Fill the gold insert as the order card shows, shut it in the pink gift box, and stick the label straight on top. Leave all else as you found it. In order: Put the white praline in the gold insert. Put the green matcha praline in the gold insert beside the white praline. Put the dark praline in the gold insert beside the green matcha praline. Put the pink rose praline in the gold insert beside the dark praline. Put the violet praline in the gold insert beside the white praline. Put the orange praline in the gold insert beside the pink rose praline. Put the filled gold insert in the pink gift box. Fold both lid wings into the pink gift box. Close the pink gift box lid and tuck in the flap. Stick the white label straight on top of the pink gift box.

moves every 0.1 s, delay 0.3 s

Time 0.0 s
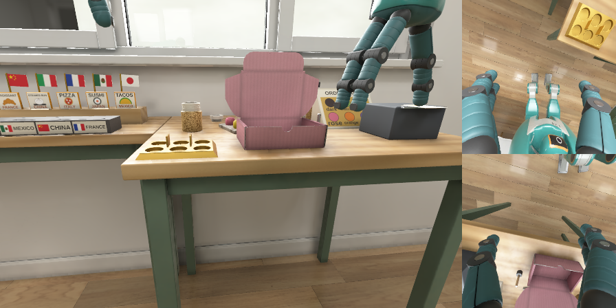C517 R552504324500600501408500460126t500425646i512574647m488574647e621459296 L450482306500600499592501540126t500575645i512426647m488426647e392435259 E477518

hold
R500497500 L500497500e500504503
R500489500e500492500 L500489500e499508506
R500481500501500500500e500485499 L500480500e500506508
R500476500e500478498 L500476499501500500500e502501507
R500476500e500475498 L500476499e503498506
R500481500e500474497 L500482500e504497505
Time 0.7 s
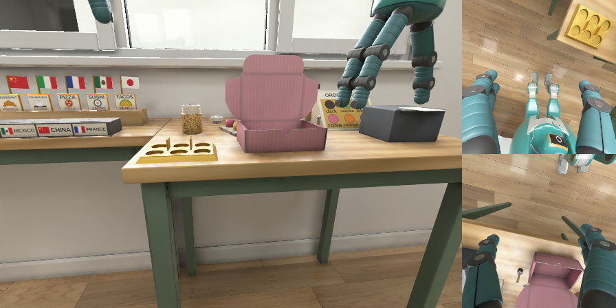C517 R553503324500600501408500460126t500425646i512574647m488574647e621460296 L450481306500600499592501539126t500575645i512426647m488426647e392439260 E477518

R500489501499500500500e501478497 L500490501499500500500e503499505
R501499500e500491499 L499500501e501506505
hold
hold
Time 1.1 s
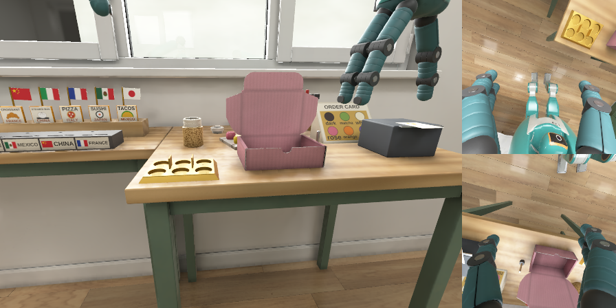C517 R553503323500600502408501460126t500425646i512574647m488574647e621458294 L450481305500600500592500539126t500575645i512426647m488426647e393447262 E477518

hold
hold
Rt500507500i500493500m500493500 L493499495e493495492
Rt500512500i500488500m500488500 L485499489e486488483
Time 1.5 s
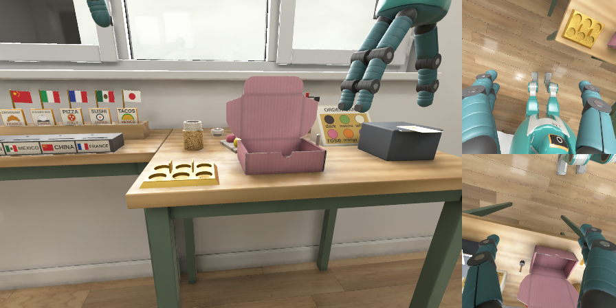C517 R553504323500600501408500460126t500425646i512574647m488574647e621457294 L450483305500600499592500539126t500575645i512426647m488426647e394450263 E477518

Rt500511500i500489500m500489500 L474499482e477482470
Rt500509499i500490499m500490499 L466500476e473478460
Rt500507500i500489500m500489500 L462500473e472486457
Rt500506500i500489500m500489500 L462500472e475497460
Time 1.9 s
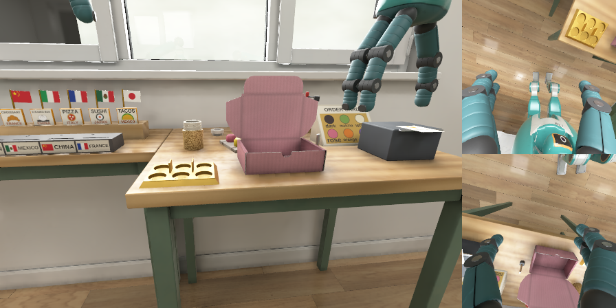C517 R553504323500600501408500460113t500434646i512564647m488564647e621457294 L446482302500600499592501539126t500575645i512426647m488426647e391448259 E477518

Rt500506500i500488500m500488500 L462501473e478503462
Rt500507500i500489500m500489500 L464499475e480503461
Rt500507500i500489500m500489500 L472499481e487501470
Rt500508500i500488500m500488500 L481500487
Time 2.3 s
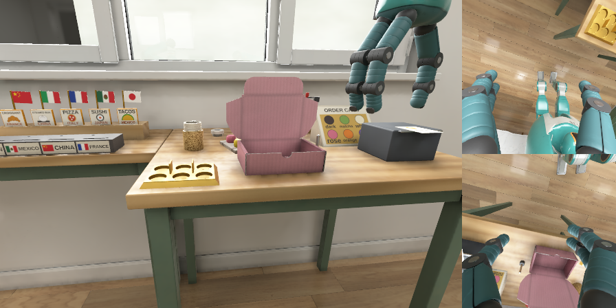C517 R553505323500600501408500460092t500443646i512552647m488552647e621457294 L430483291500600500592500539126t500575645i512426647m488426647e379442242 E477518

Rt500508500i500488500m500488500 L491500494
Rt500509500i500488500m500488500 L497500498
Rt500509500i500488500m500488500
Rt500509500i500495500m500495500
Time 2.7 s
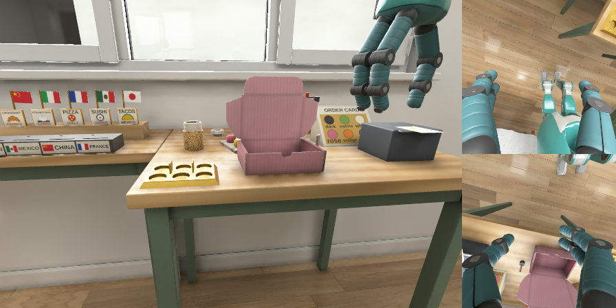C517 R553505323500600501408500460070t500451646i512538647m488538647e621457294 L419482283500600500592500540126t500575645i512426647m488426647e373443228 E477518

Rt500512500i500495500m500495500
Rt500512500
Rt500501499
Rt500508498i500492498m500492498
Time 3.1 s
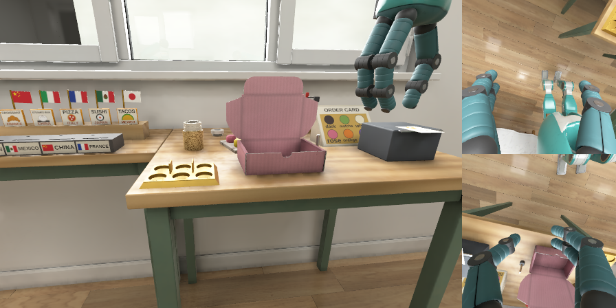C517 R553505323500600501408500460048t500462646i512527647m488527647e621457294 L419482283500600499592500539126t500575645i512426647m488426647e372443227 E477518

R500494500t500503499i500498499m500498499
R499485500t500513498i500493498m500493498
R499473500t500501501i500503501m500503501
R500460499t500500501
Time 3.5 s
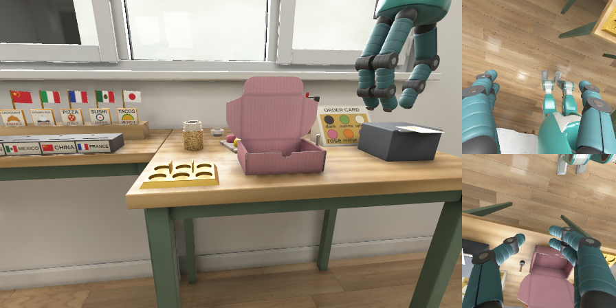C517 R553504323500600501408500460034t500471645i512522646m488522646e621457294 L419482283500600499592500539126t500575645i512426647m488426647e372443227 E477518

R500460499
R499469499
R499482500
R500491500
